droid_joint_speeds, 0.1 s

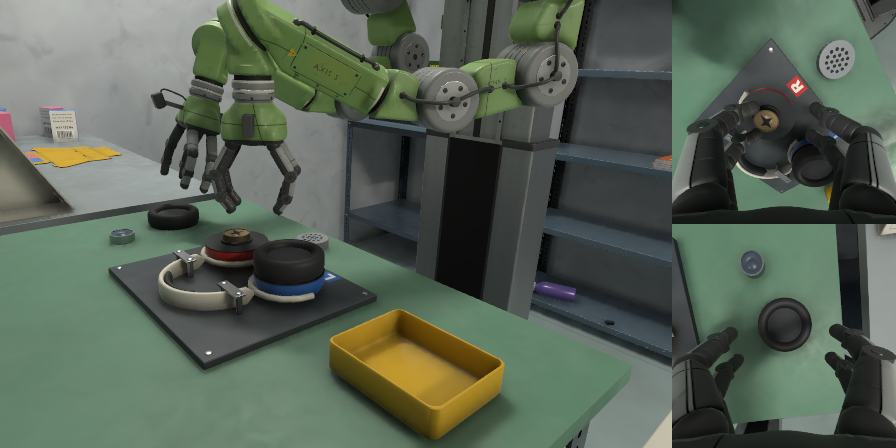R joints 6 -32 79 69 139 120 -131, 507 -246 938, 32 -4 -95, -11 -99 0, 102, tips 18 -59 147, 18 59 147, -18 59 146, -18 -59 146. L joints -25 3 62 51 114 155 96, 504 0 946, -1 0 -100, -73 68 0, 55, tips 19 35 146, 18 -35 146, -18 -35 146, -18 35 146. Torso joints 722. Base. Camera 886 617 1152, -63 -71 -32, -76 66 3

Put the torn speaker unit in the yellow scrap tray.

[0.00, 0.00, 0.00, 0.00, 0.00, 0.00, 0.00, 0.19, 0.000, 0.000, 0.000, 0.000, 0.000, 0.000, 0.000, 0.000, 0.000, 0.000, 0.000, 0.000, 0.09, 0.44, -0.32, -0.24, 0.25, -0.21, -0.27, 0.56, 0.000, 0.000, 0.000, 0.000, 0.000, 0.000, 0.000, 0.000, 0.000, 0.000, 0.000, 0.000, 0.000, 0.000, 0.000, 0.00]
